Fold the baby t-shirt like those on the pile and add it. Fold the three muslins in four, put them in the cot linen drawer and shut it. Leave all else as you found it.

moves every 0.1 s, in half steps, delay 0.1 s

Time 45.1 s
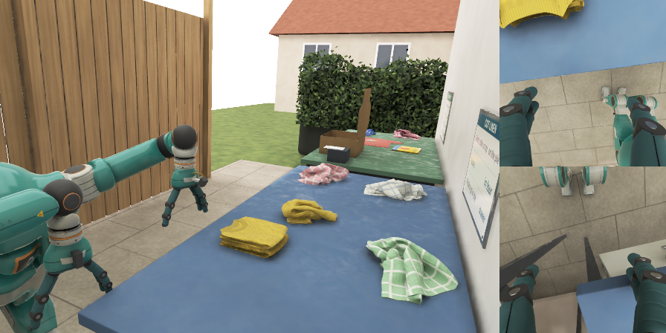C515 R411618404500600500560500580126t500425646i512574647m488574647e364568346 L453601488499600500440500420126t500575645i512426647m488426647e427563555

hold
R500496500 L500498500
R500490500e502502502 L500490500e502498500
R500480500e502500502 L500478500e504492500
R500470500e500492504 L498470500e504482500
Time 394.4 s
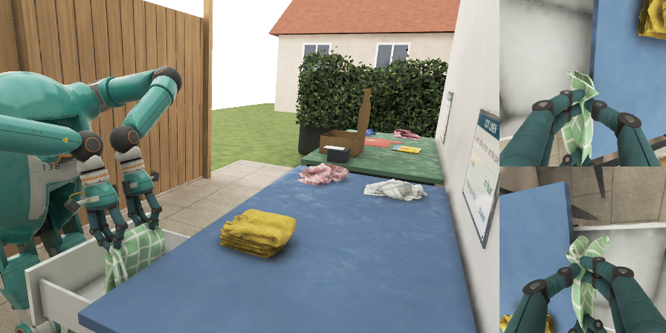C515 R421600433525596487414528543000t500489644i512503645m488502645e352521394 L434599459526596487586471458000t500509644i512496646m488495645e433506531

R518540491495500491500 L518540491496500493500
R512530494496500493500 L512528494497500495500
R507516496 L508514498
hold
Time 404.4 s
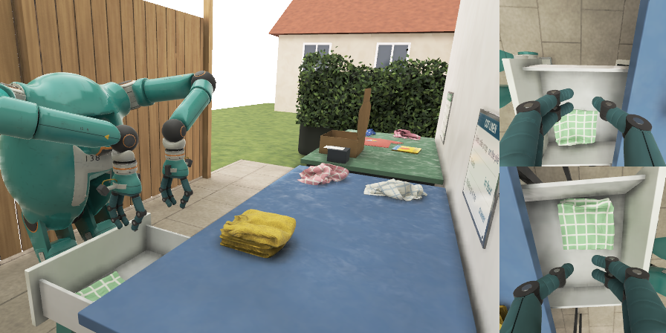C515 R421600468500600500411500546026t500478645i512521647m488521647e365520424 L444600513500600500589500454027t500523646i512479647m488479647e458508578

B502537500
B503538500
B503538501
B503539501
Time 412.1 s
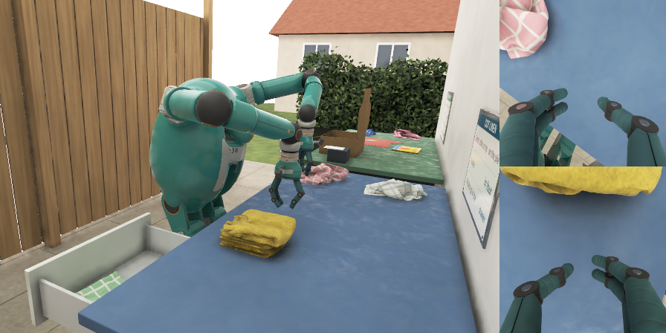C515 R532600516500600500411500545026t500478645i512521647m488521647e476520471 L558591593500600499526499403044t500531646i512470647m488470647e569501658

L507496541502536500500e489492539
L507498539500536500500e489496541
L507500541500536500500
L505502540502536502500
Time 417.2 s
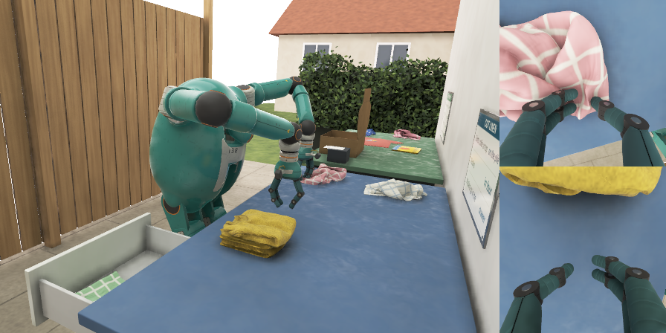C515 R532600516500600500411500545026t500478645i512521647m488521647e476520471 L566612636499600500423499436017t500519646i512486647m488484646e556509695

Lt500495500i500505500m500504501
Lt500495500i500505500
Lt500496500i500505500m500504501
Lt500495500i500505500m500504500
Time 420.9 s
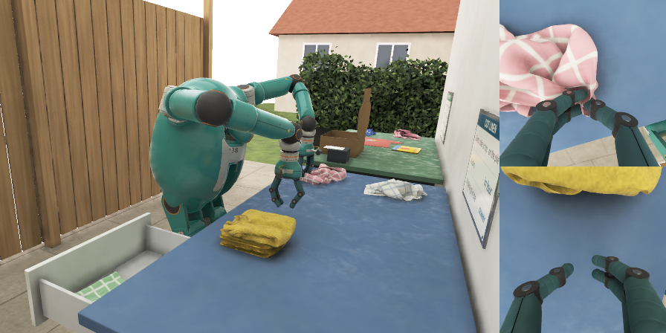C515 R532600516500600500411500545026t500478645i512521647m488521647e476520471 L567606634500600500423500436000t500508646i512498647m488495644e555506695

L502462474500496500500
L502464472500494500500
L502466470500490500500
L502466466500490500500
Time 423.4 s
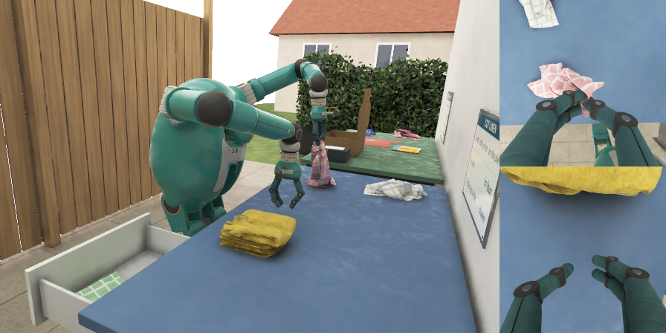C515 R532600516500600500411500545026t500478645i512521647m488521647e476520471 L572558595509600495452500412000t500508646i512498647m488495644e561487671

L509434459494486496500
L509434459494486494500
L507436458494486494500
L509434461494488494500e490470469
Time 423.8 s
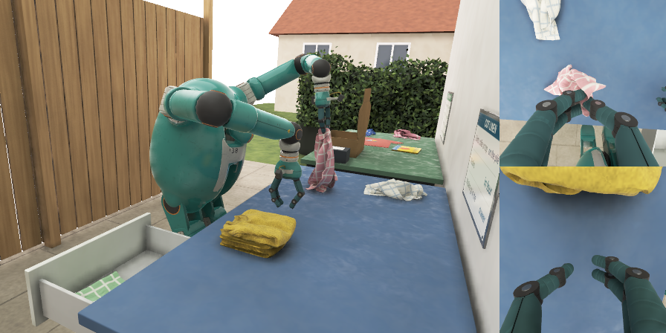C515 R532600516500600500411500545026t500478645i512521647m488521647e476520471 L574546587512599493460498408000t500508646i512498647m488495644e560483666

L509432461493490491500e488470471
L509434463493490489500e488472473
L509434463493490491500e488474473
L511434465493490491500e488476473
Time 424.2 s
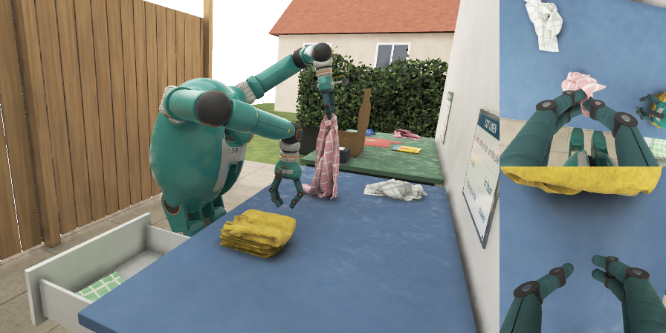C515 R532601516500600500411500545026t500478645i512521647m488521647e476520471 L576529577520597489468495405000t500508646i512498647m488495644e558476658

L509430465491492489500e484472473
L509432465491492491500
L511430465493490491500
L510430467493490489500
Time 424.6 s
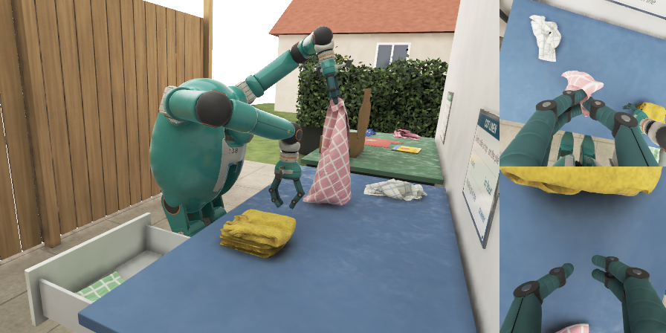C515 R532600516500600500411500545026t500478645i512521647m488521647e476520471 L579514569527595484475491404000t500507646i512498647m488495644e554470651

L510430467493490489500
L510430469491490491500
L508430471491490491500
L508442477493492491500
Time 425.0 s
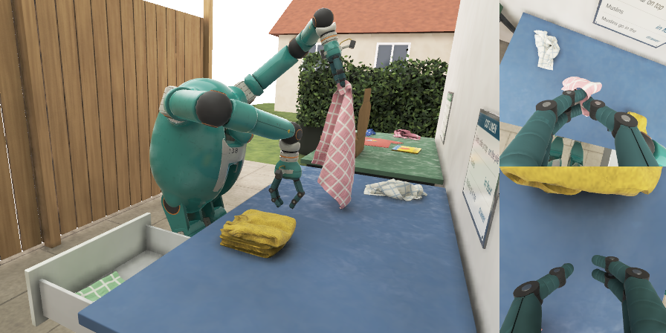C515 R532600516500600500411500545026t500478645i512521647m488521647e476520471 L581498562534592481481487403000t500507645i512498647m488495644e550465644

L505460482496494494500
L503480490
hold
hold
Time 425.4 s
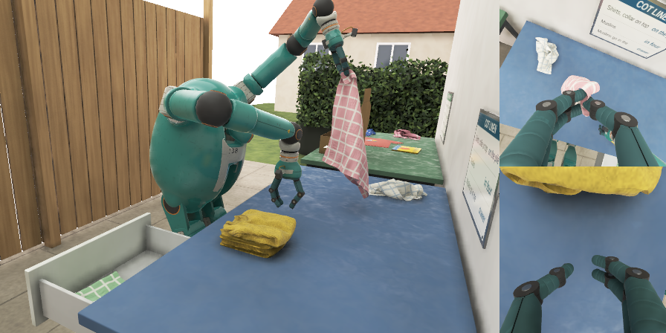C515 R532600516500600500411500545026t500478645i512521647m488521647e476520471 L582493559537591480483486402000t500507645i512498647m488495644e549464640

hold
E494495
E472481
E443462
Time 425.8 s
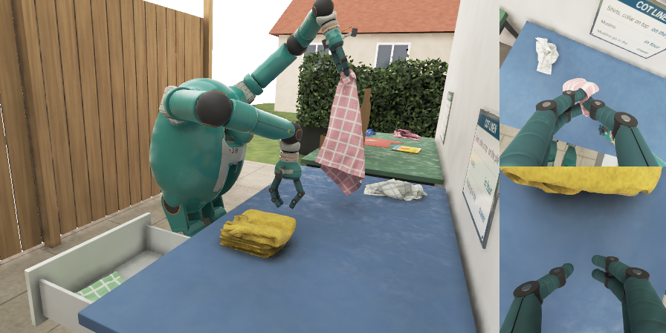C515 R532600516500600500411500545026t500478645i512521647m488521647e476520471 L582493559537591480483486402000t500507645i512498647m488495644e548464640

E422447
E420446
E441460
hold
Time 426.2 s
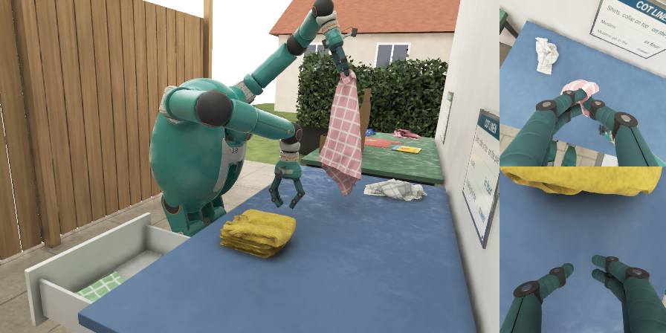C515 R532600516500600500411500545026t500478645i512521647m488521647e476520471 L582493559537591480483486402000t500507645i512498647m488495644e548464640

hold
hold
hold
hold
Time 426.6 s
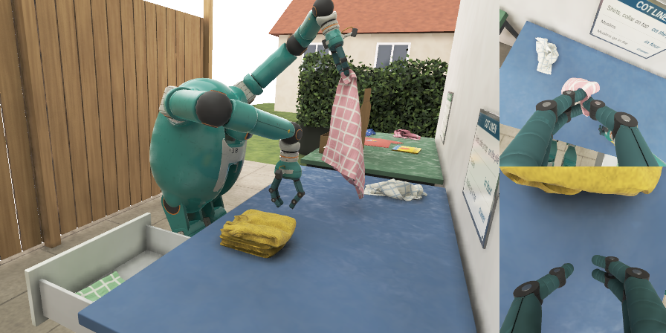C515 R532600516500600500411500545026t500478645i512521647m488521647e476520471 L582493559537591480483486402000t500507645i512498647m488495644e549464640

hold
hold
hold
hold
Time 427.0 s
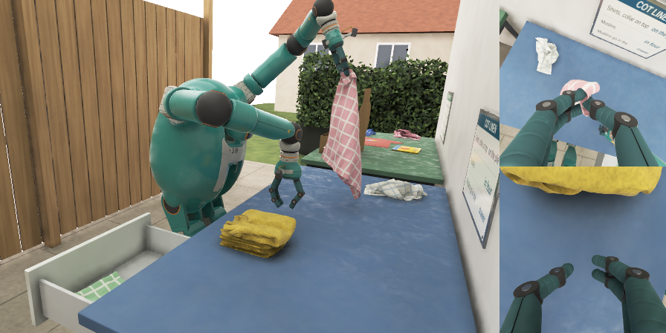C515 R532600516500600500411500545026t500478645i512521647m488521647e476520471 L582493559537591480483486402000t500507645i512498647m488495644e549464640

hold
hold
hold
hold
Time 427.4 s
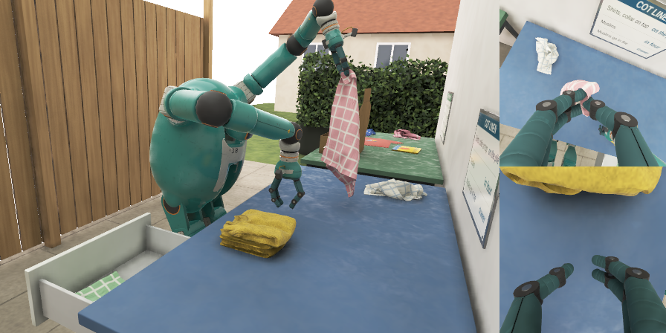C515 R532600516500600500411500545026t500478645i512521647m488521647e476520471 L582493559537591480483486402000t500507645i512498647m488495644e549464640

hold
hold
hold
hold
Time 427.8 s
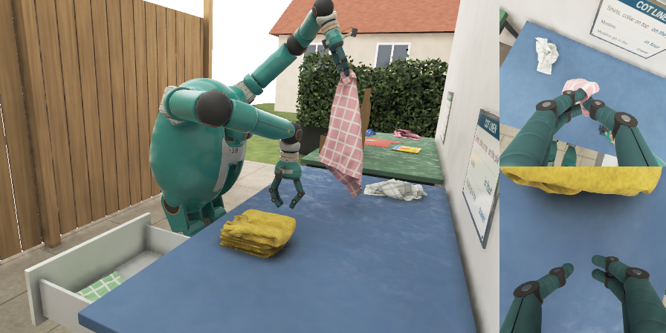C515 R532600516500600500411500545026t500478645i512521647m488521647e476520471 L582493559537591480483486402000t500507645i512498647m488495644e548464640

hold
hold
hold
hold
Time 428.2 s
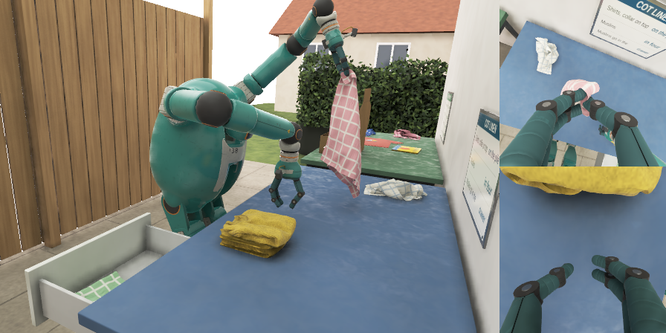C515 R532600516500600500411500545026t500478645i512521647m488521647e476520471 L582493559537591480483486402000t500507645i512498647m488495644e548464640

hold
hold
hold
hold
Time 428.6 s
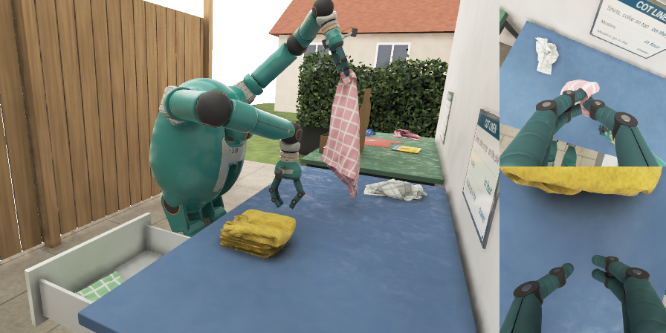C515 R532600516500600500411500545026t500478645i512521647m488521647e476520471 L582493559537591480483486402000t500507645i512498647m488495644e548464640

hold
hold
hold
hold
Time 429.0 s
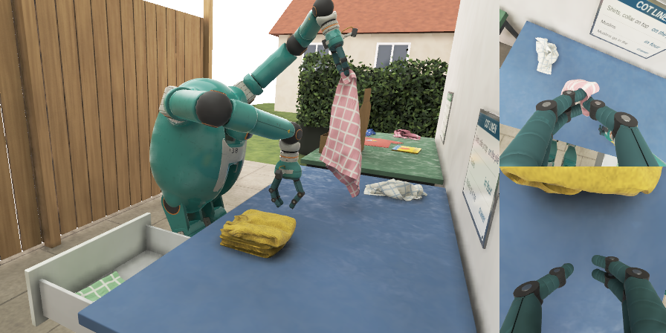C515 R532600516500600500411500545026t500478645i512521647m488521647e476520471 L582493559537591480483486402000t500507645i512498647m488495644e548464640

hold
hold
hold
hold
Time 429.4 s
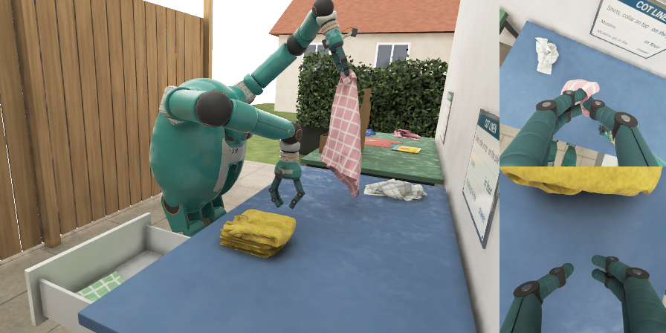C515 R532600516500600500411500545026t500478645i512521647m488521647e476520471 L582493559537591480483486402000t500507645i512498647m488495644e548464640

hold
hold
hold
R503496501501502497500t500496500i500503500m500504500 L502500499496494501500e494494502
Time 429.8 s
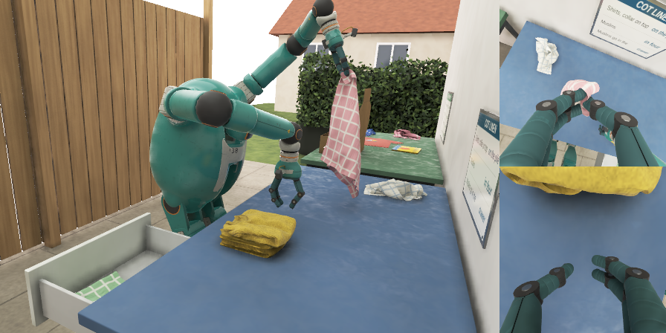C515 R532600516500600500411500545026t500478645i512521647m488521647e476520471 L582493559537591480483486402000t500507645i512498647m488495644e548464640

R504492501504504494500t500490500i500509500m500510500 L503500497492486503500
R505488503506508494500t500491500m500509500 L501498496491480503500
R505488503508510493500 L504504494489474506500
R509482503509510489500 L504500494487472506500
